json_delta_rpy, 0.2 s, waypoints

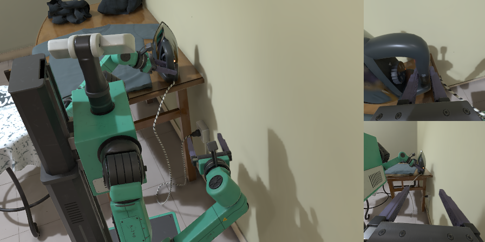R 317 -70 862, 8 99 -14, 100 -9 -5, 80. L 333 460 793, 83 13 -55, -1 -97 -24, 26. Camera 114 -929 1661, 13 77 -63, 97 -24 -10

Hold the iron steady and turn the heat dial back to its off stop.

{"right": {"position": {"x": 0.0, "y": -0.1, "z": 0.0}}, "left": {"position": {"x": -1.2, "y": -8.0, "z": 0.2}, "rotation": {"roll": 0.0, "pitch": -0.3, "yaw": -0.2}, "grip": 0.00}}
